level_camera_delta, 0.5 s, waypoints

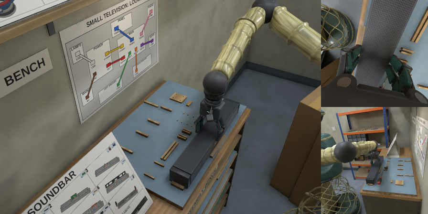R 190 811 859, 0 100 -1, -85 1 53, 76. Base. Camera 897, 0 62 78, 100 1 0

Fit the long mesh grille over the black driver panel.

R500499501500499500510 B500500500
